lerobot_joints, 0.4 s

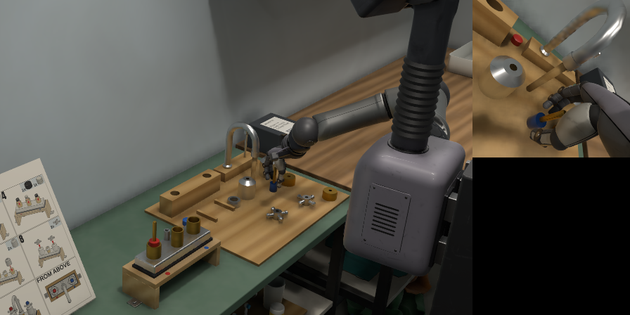R joints 120 83 34 107 -136 -49 80, 465 -400 42, 0 0 -100, 84 -54 0, 31, tips 13 17 105, 20 61 105, 5 61 105, -8 34 55. Torso joints 773. Base. Camera -210 1127 928, 41 -79 -45, -87 -49 7
{"j1.pos": 119.5, "j2.pos": 83.0, "j3.pos": 34.4, "j4.pos": 107.1, "j5.pos": -135.9, "j6.pos": -49.4, "j7.pos": 79.7, "grip.pos": 38, "thumb_x.pos": 12.7, "thumb_y.pos": 17.4, "thumb_z.pos": 105.0, "index_x.pos": 20.4, "index_y.pos": 61.2, "index_z.pos": 105.0, "middle_x.pos": 5.3, "middle_y.pos": 60.7, "middle_z.pos": 105.1, "ring_x.pos": -8.2, "ring_y.pos": 33.7, "ring_z.pos": 55.4, "t1.pos": 772.7, "forward.pos": 0.0, "left.pos": 0.0, "turn_left.pos": 0.0}

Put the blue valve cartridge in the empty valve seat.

{"j1.pos": 118.2, "j2.pos": 81.8, "j3.pos": 33.8, "j4.pos": 106.2, "j5.pos": -136.5, "j6.pos": -48.0, "j7.pos": 81.4, "grip.pos": 38, "thumb_x.pos": 12.8, "thumb_y.pos": 17.4, "thumb_z.pos": 105.0, "index_x.pos": 20.3, "index_y.pos": 61.3, "index_z.pos": 104.9, "middle_x.pos": 5.3, "middle_y.pos": 60.7, "middle_z.pos": 105.1, "ring_x.pos": -8.2, "ring_y.pos": 33.7, "ring_z.pos": 54.7, "t1.pos": 772.7, "forward.pos": -0.2, "left.pos": 0.1, "turn_left.pos": 0.0}
